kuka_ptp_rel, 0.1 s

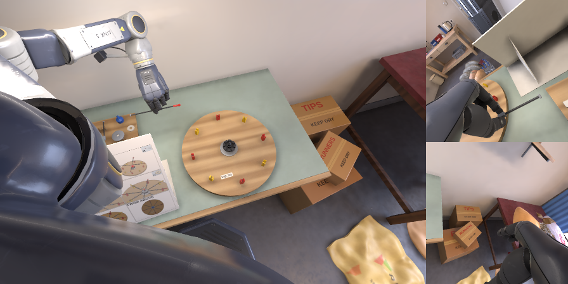R joints 91 85 -41 108 91 -102 14, 363 -401 1253, 0 0 -100, 100 0 0, 96, tips 15 -12 123, 21 106 124, 4 106 125, -13 107 122, -28 104 102. L joints 64 84 -108 67 -59 97 48, 386 376 958, -2 -2 -100, 67 75 -3, 0, tips 15 -37 125, 17 -54 126, 6 -45 65, -10 -42 58, -22 -41 53. Torso joints 663. Base. Head 25 62. Camera 91 27 1505, 42 20 -88, 42 -91 0

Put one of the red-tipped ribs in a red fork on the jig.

L: PTP_REL {A1 -0.30, A2 -1.69, A3 1.57, A4 0.93, A5 0.05, A6 -3.47, A7 6.76}
